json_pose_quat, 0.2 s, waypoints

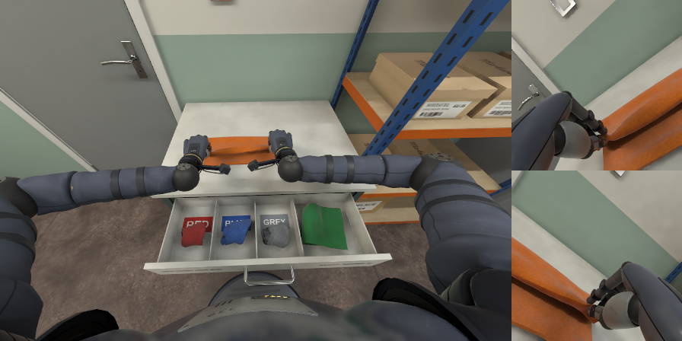R 600 -111 849, 57 0 -82, 82 1 57, 0, tips 14 40 125, 22 55 127, 1 51 125, -12 47 122, -28 49 109. L 596 134 848, 57 -1 -82, -82 2 -57, 0, tips 13 -39 125, 22 -53 126, 1 -51 126, -13 -47 122, -28 -49 109. Base. Head -5 52. Camera 125 -7 1310, 61 -5 -79, -9 -100 0
{"right": {"position": [0.600, -0.111, 0.849], "rotation": [0.212, 0.672, 0.677, 0.210], "gripper": 0.000, "thumb": [0.014, 0.040, 0.125], "index": [0.022, 0.055, 0.127], "middle": [0.001, 0.051, 0.125], "ring": [-0.012, 0.047, 0.122], "little": [-0.028, 0.049, 0.109]}, "left": {"position": [0.596, 0.134, 0.848], "rotation": [0.208, -0.666, 0.684, -0.213], "gripper": 0.000, "thumb": [0.013, -0.039, 0.125], "index": [0.022, -0.053, 0.126], "middle": [0.001, -0.051, 0.126], "ring": [-0.013, -0.047, 0.122], "little": [-0.028, -0.049, 0.109]}, "base": [0.000, 0.000, 0.000], "head": [-0.088, 0.907]}

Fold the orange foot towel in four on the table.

{"right": {"position": [0.600, -0.111, 0.843], "rotation": [0.213, 0.672, 0.676, 0.215], "thumb": [0.020, 0.078, 0.104], "index": [0.019, 0.031, 0.116], "middle": [0.005, 0.040, 0.119]}, "left": {"position": [0.591, 0.135, 0.843], "rotation": [0.211, -0.665, 0.683, -0.216], "thumb": [0.020, -0.079, 0.104], "index": [0.018, -0.028, 0.115], "middle": [0.005, -0.039, 0.119], "little": [-0.028, -0.048, 0.109]}, "head": [-0.086, 0.907]}
